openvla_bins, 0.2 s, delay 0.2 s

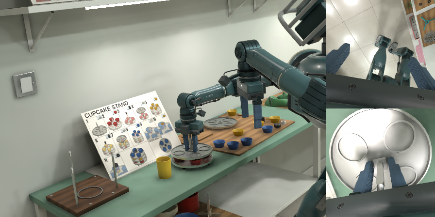R 118 168 1760, 11 96 26, 83 6 -55, 28. L 269 31 1283, 10 96 26, -12 -24 96, 110. Base. Camera 689, -10 -96 -26

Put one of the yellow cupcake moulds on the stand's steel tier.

125 98 120 128 126 127 65 128 128 128 128 128 128 255 128 128 128
